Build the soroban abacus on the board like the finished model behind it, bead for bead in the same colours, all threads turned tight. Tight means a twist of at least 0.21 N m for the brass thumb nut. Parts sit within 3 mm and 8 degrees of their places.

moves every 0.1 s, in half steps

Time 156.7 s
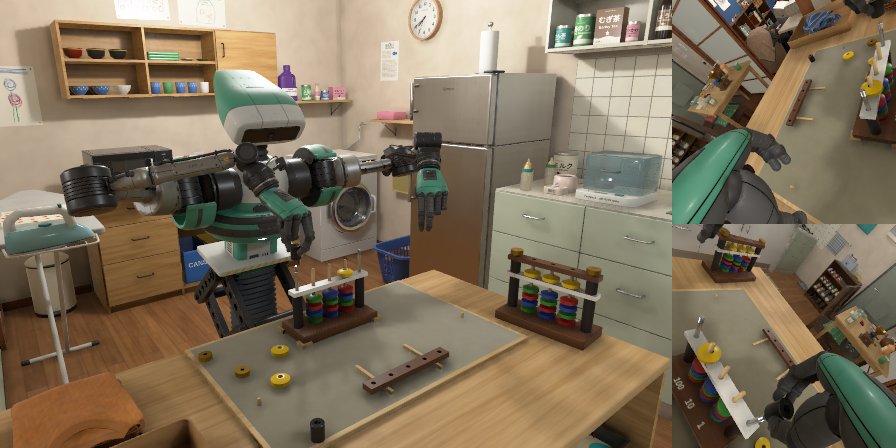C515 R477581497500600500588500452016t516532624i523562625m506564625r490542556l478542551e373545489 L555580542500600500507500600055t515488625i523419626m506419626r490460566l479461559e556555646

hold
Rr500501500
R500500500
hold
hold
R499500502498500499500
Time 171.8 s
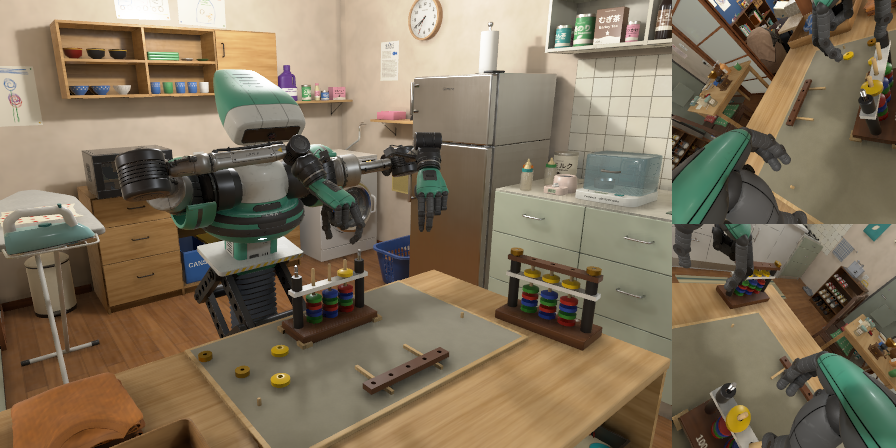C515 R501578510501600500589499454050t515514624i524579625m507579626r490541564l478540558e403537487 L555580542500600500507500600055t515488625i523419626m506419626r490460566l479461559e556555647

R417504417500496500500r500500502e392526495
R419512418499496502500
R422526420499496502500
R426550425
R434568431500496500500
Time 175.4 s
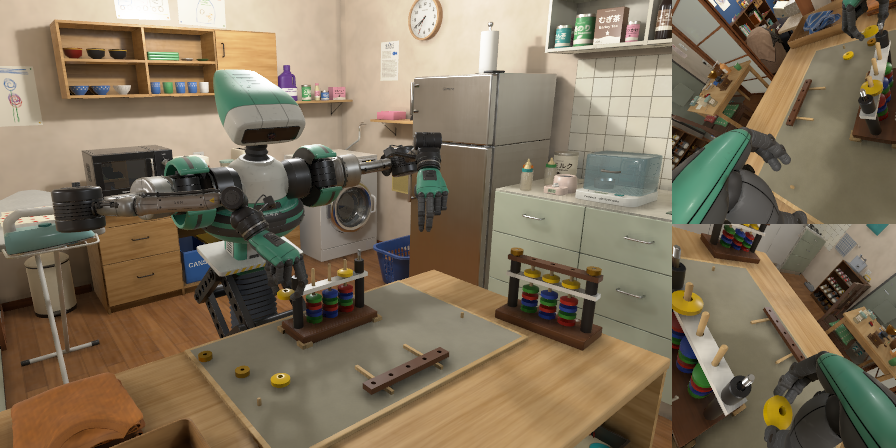C515 R474597483501600500590499457031t515521624i524567625m506568626r490540559l479540554e366554490 L555580542500600500507500600055t515488625i523419626m506419626r490460566l479461559e556555647

R538404546502504501500t500511498m500494498l500501498e551452485
R554424562502504501500e566450484
R563444576500504500500t500510498i499496499r499501498l500501499e579452484
R569474585500504500500e592462486
R570488584500504500500t501512498i499495499m500493498l500501499e593462492
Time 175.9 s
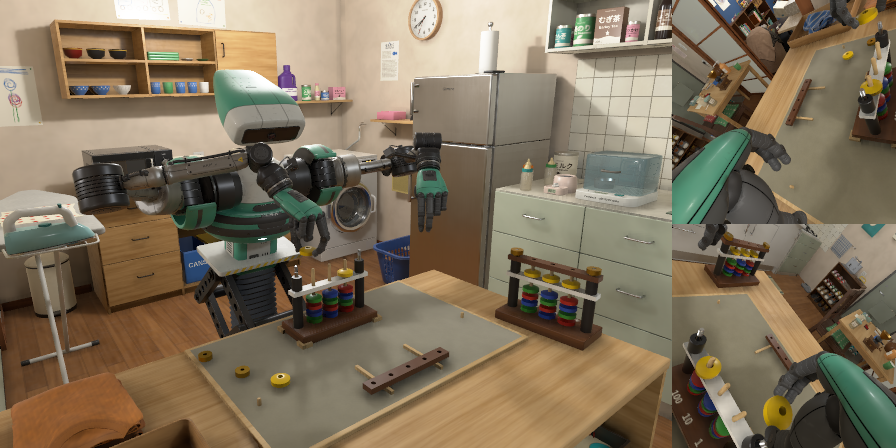C515 R487580499500600500589500454031t515521624i524567625m506568625r490542556l478541552e383543487 L555580542501600500507500600055t515488625i523419626m506419626r490460566l479461559e556555647

R556522569t501513497m500493497r500501499e579480494
R539542548t500510498i499496499m500494498e554496495
R518548526501500498500t500511498
R504540511
R500522500t500510498
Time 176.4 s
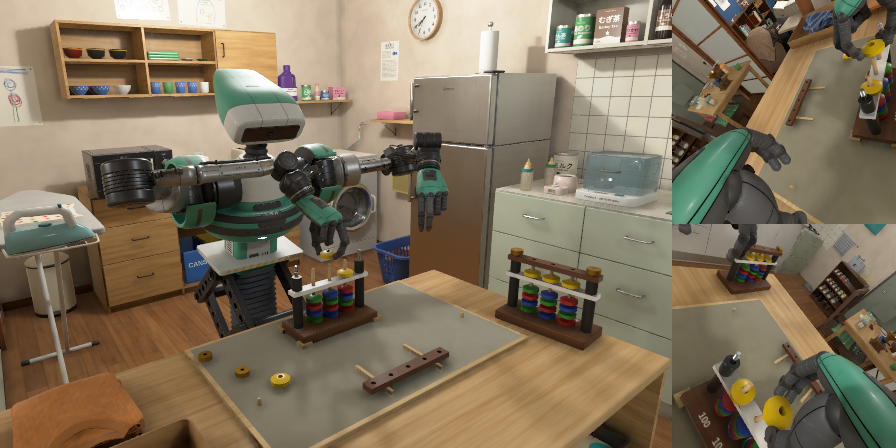C515 R496588510500600500588500453031t515521624i523567625m506568625r490543556l478542551e396541485 L555580542500600500507500600055t515488625i523419626m506419626r490460566l479461559e556555647

hold
R500500500
hold
hold
R500502500494500501500
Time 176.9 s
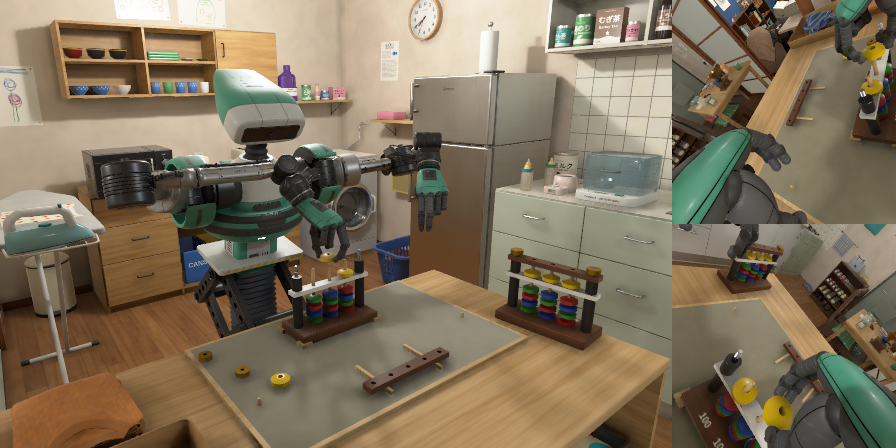C515 R496589510500600500588500453031t515521624i523567625m506568625r490543556l478542551e396542485 L555580542500600500507500600055t515488625i523419626m506419626r490460566l479461559e556555647

R502506501490500500500
R502508501491500498500
R500510503
R499512502
R500516500
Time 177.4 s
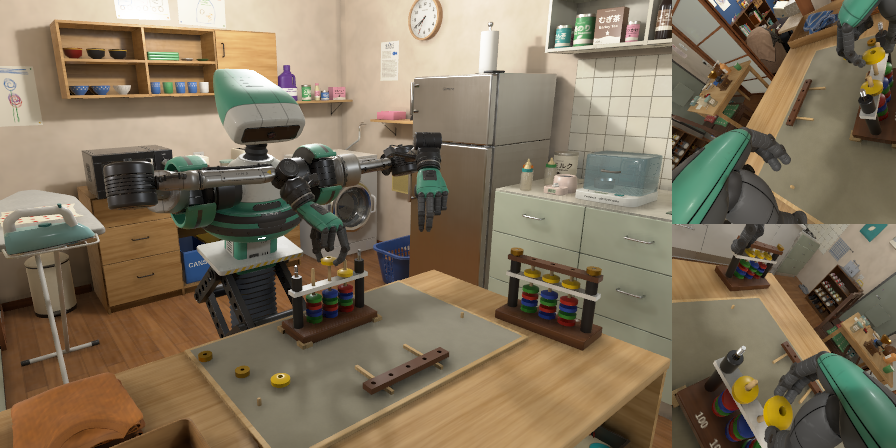C515 R496592510501600495588497453031t515521624i523567625m506568625r490543556l478542551e397542485 L555580542500600500507500600055t515488625i523419626m506419626r490460566l479461559e556555647

R500528500
R500540500
R499542502
R499536502
R500520500
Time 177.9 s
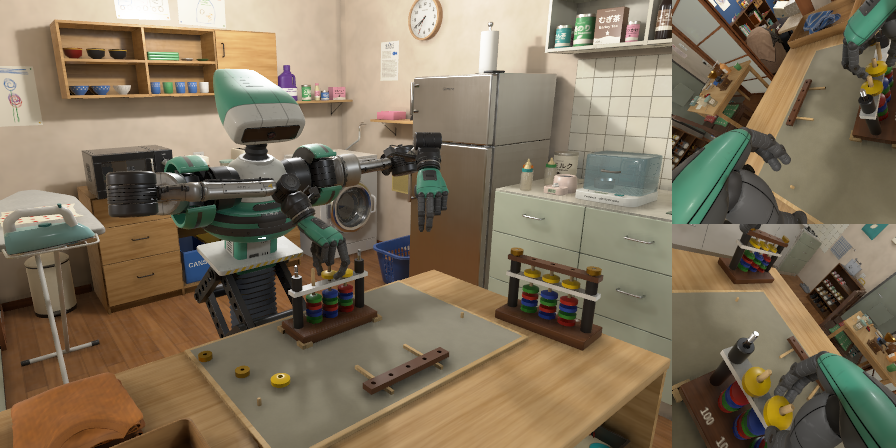C515 R496600510501600495588497453031t515521624i523567625m506568625r490543556l478542551e397546484 L555580542500600500507500600055t515488625i523419626m506419626r490460566l479461559e556555647

R500508500
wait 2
Rt500505500i500498500m500497499
R500500500t500501500i500499500m500499500
Rt500499500i500501500m500501500
Rt500499500i500502500m500502500
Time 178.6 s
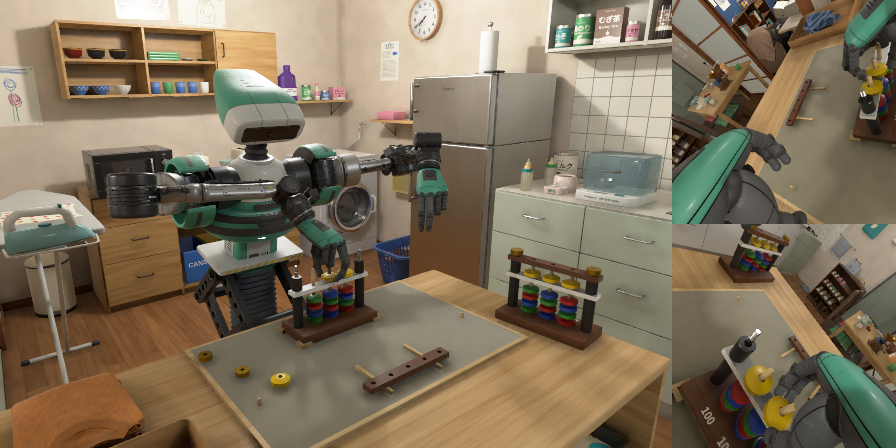C515 R496601510501600495588497453034t515520624i524568626m506568626r490543556l478542551e398547484 L555580542500600500507500600055t515488625i523419626m506419626r490460566l479461559e556555647

Rt500498500i500503500m500503500
R499498502t500497500i500503500m500503500
R499484502t500493500i500510500m500509500r500500503l501498502e502486504
R500462500t500495500r500499504l500499503e498474506
R500432497t500498500r500498507l501498506
